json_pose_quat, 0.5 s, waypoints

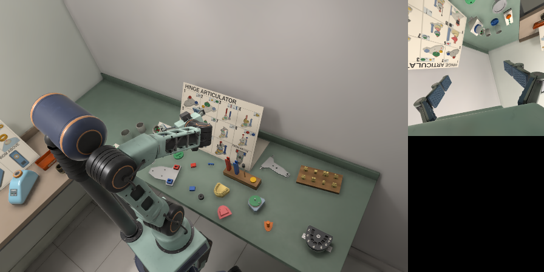R 340 269 356, 22 87 -44, -97 24 -1, 138. Base. Camera -72 -551 1191, 36 58 -73, 72 -67 -18
{"arm": {"position": [0.340, 0.269, 0.356], "rotation": [0.421, -0.525, 0.666, 0.323], "gripper": 0.138}, "base": [0.000, 0.000, 0.000]}

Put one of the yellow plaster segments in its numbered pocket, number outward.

{"arm": {"position": [0.339, 0.269, 0.303]}}
